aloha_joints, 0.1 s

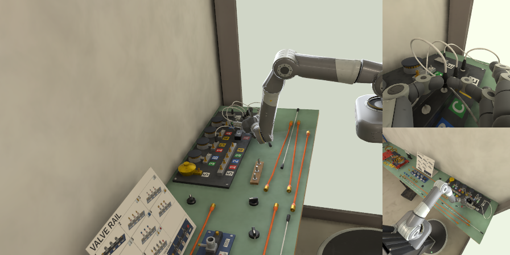R joints -2 74 -10 95 81 -79 108, 704 -290 70, 53 -83 -15, -84 -54 0, 5, tips 0 -17 158, 30 96 176, 0 11 161, -30 94 177. Torso joints 878. Base. Camera 273 1548 1019, 33 -82 -46, -94 -32 -12
[-0.037, 1.288, -0.181, 1.663, 1.416, -1.377, 1.891, 0.03, 0.000, -0.017, 0.158, 0.030, 0.096, 0.176, 0.000, 0.011, 0.161, -0.030, 0.094, 0.177, 0.878, 0.000, 0.000, 0.000]

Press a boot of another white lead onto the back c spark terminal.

[-0.036, 1.296, -0.181, 1.657, 1.414, -1.376, 1.892, 0.00, 0.000, -0.011, 0.155, 0.030, 0.096, 0.176, 0.000, 0.004, 0.156, -0.030, 0.094, 0.177, 0.878, 0.000, 0.000, 0.000]
